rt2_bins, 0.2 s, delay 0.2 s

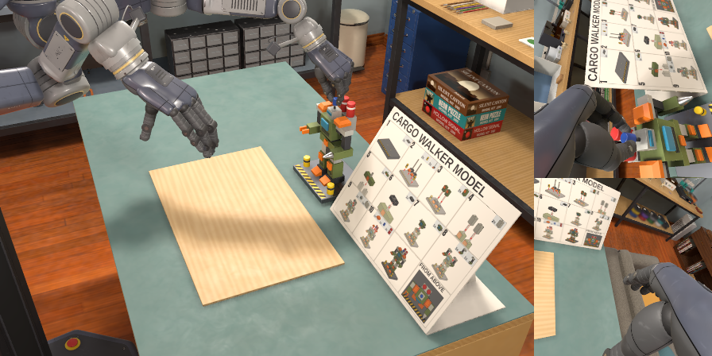R 483 -61 411, 0 0 -100, 100 0 0, 96, tips 15 -12 123, 21 106 124, 4 106 125, -13 107 122, -28 104 102. L 676 444 248, 14 22 -97, -84 54 0, 2, tips 16 -35 124, 17 -59 126, 7 -45 63, -10 -43 56, -22 -42 51. Base. Camera 828 -809 914, -20 78 -59, 97 25 -1

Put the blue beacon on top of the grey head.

0 128 128 128 128 128 128 0 128 128 128 128 128 128 128 128 128 128 128 128 128 128 128 128 128 126 127 127 128 255 128 128 128 128 128 128 128 128 128 128 128 128 128 128 128 128 128 128
